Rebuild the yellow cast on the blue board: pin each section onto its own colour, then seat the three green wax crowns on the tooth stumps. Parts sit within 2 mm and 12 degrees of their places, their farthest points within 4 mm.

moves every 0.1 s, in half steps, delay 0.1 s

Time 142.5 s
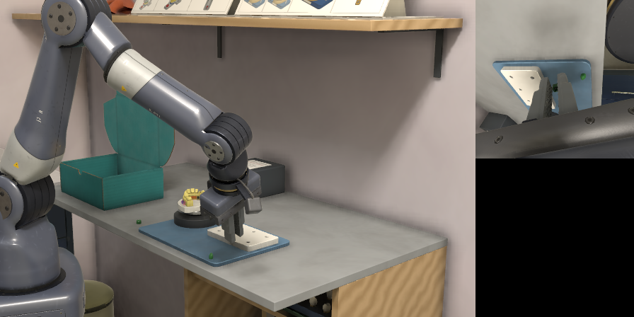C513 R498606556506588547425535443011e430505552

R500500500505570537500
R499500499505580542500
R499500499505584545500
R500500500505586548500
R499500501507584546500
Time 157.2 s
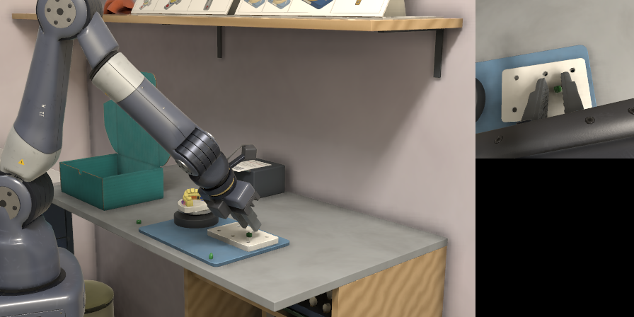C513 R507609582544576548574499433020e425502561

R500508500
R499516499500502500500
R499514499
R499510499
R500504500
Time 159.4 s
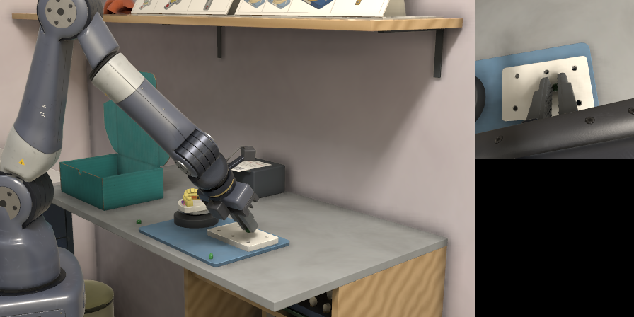C513 R505607584541577548577499436011e423501562

R462454530490468505500
R461466532493466505500
R459474533495462503500
R459478533495462503500
R459484533497462503500
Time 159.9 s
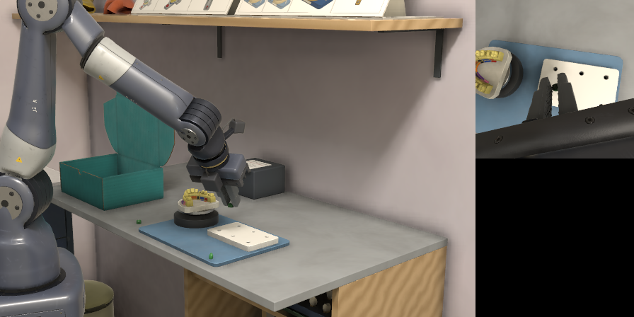C513 R495598592522582553593498464011e415499564

R459486533499462504500
R459490533502462504500
R459492533503464503500
R459496533504464501500
R461496532506462503500
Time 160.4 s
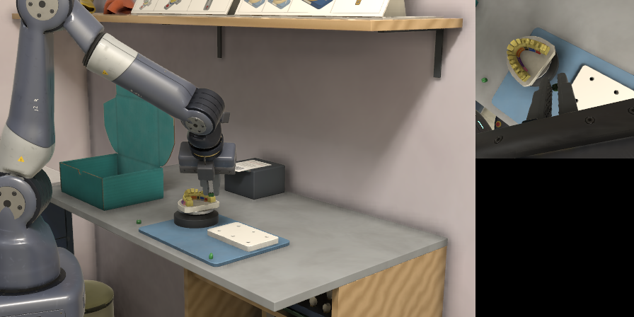C513 R483596602501582557600500498011e415499566

R461500532507462501500
R461502532509464502500
R462504530509468502500
R469506526510472501500
R477508520508478500500
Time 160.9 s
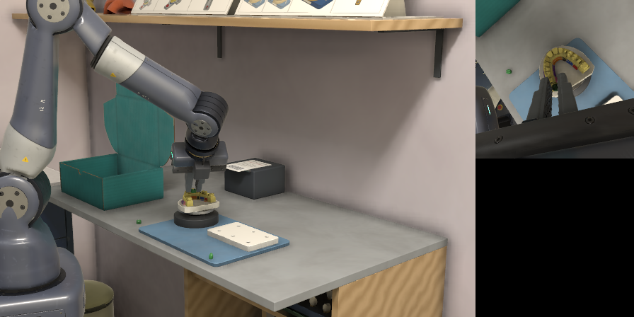C513 R474597610481578560595501530011e419500568

R484508512506486500500
R492506506
R496502502501498501500
hold
hold
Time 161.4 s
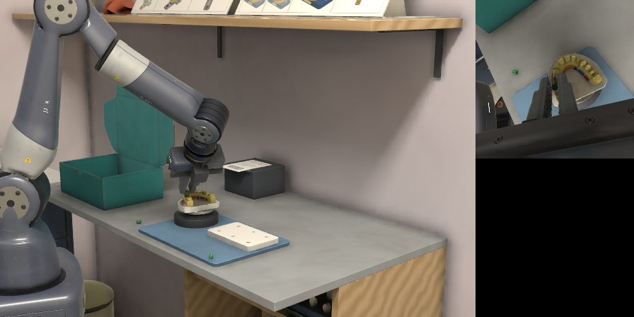C513 R471598612476576561593500537011e421501569

R499502499
R499504499500500503500
R500504500
R501502499
R499504499
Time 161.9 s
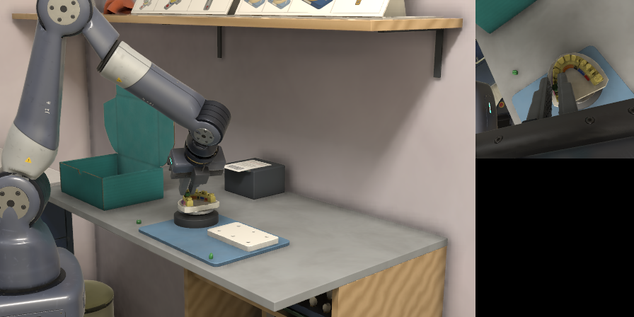C513 R471599612475576561593501537011e422501569

R499504499
R500504500
R500504500
hold
R499500499
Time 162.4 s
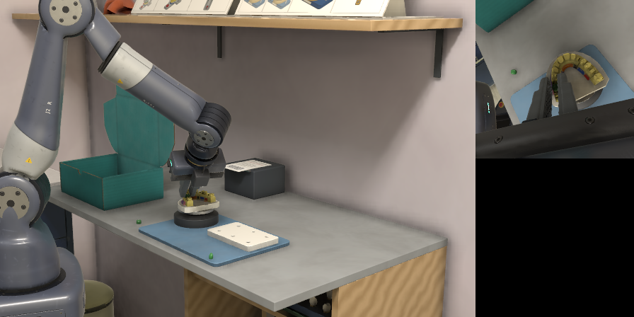C513 R471600612475576561593501537011e423501569

hold
hold
R499502499500500500496
R500506500500500500504
R500506500
R499508501499500499500
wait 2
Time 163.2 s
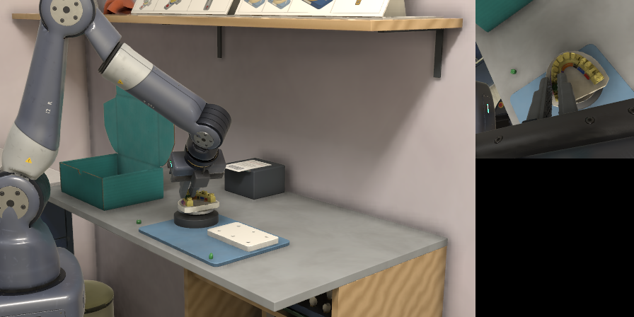C513 R471601612476576560593501536011e423501569

R499502499
R499500499
R499500499500500500500
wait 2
R499500499500500500510
R499500499500500500506
hold
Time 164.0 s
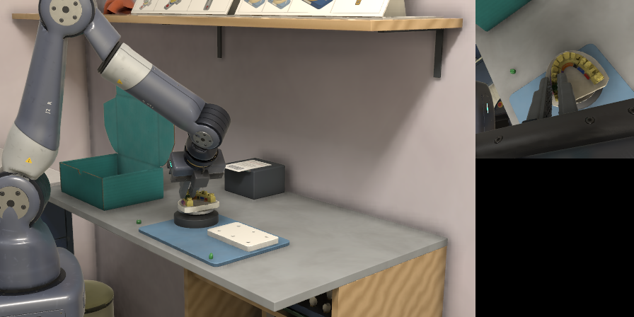C513 R471601612476576561593501536018e423501569

hold
hold
hold
R500488500
R496480502500502500500
R475480507500506500500
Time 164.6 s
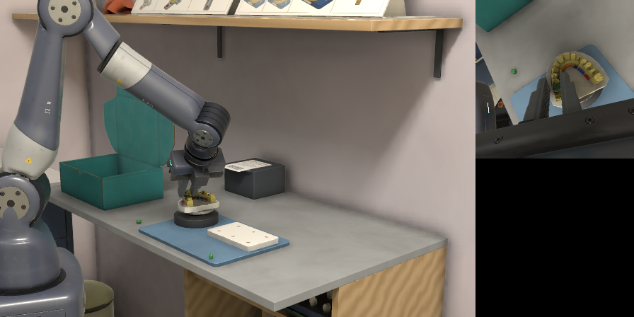C513 R471599612476576561593501536017e421501569

R450488514500512500504
R429502519499518499500
R418516523497522500500
R416534524497522500500
R425548521499520499500
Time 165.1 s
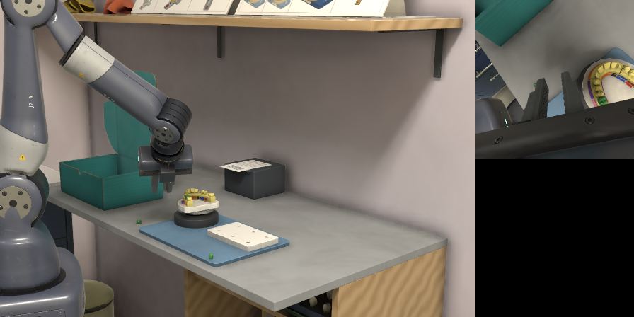C513 R453602618487577563598501520021e403497567

R444556514500514500500
R462556509500510500500
R480544504
R492528500500502500500
R499512499
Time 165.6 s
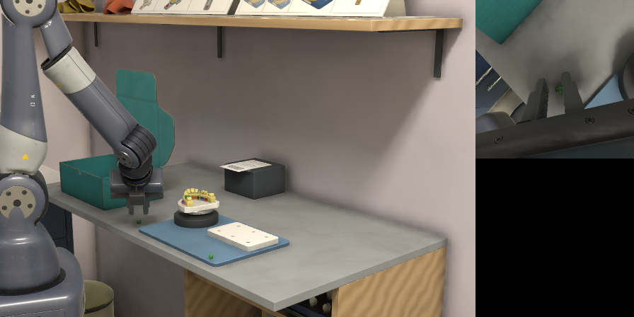C513 R443614620492577563599500512021e406497569

hold
hold
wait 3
R501498501
hold
R501500499
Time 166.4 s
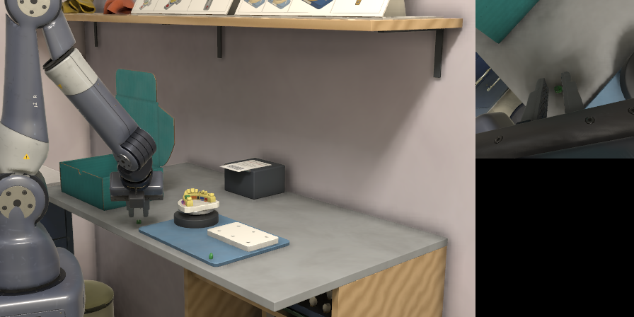C513 R444614621492577563599500512021e407498569

hold
hold
R500508500
R500514497
R500514497499502499500
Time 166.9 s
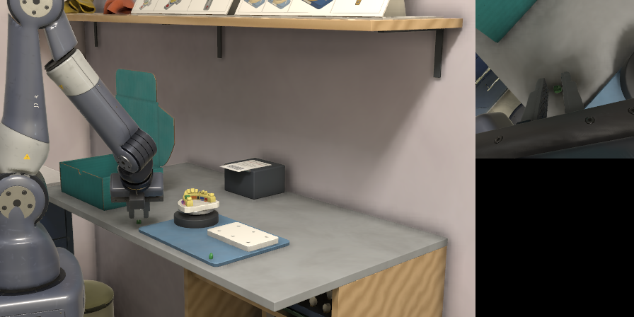C513 R444616620492577564599500512021e409498570

R501510499
R500504500500500500500
hold
hold
R500500500500500500497
hold
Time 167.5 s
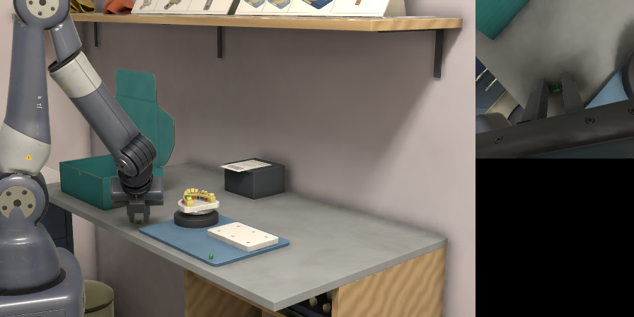C513 R444617620493577563599500511020e410498571

R500500500500500500497
hold
R500500497500500500497
hold
R499500499500500500497
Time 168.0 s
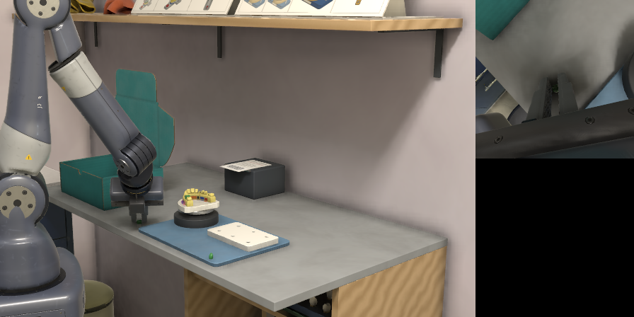C513 R444618620493577563599500511012e410498571

R500498500
hold
hold
hold
R501488499
R504472498500498500500
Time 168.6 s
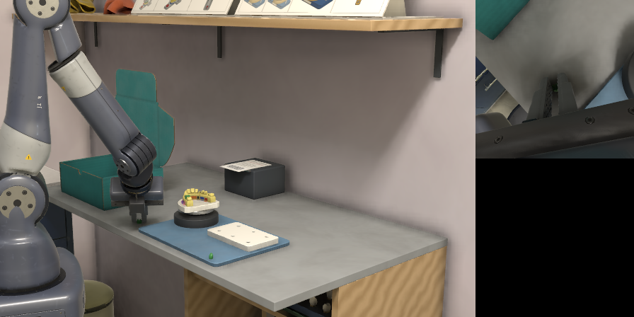C513 R444616620493577563599500511011e409498570

R518446500500490500500
R537426498499480499500
R556424497496472499500
R571438496497466500500
R578456497499462501500
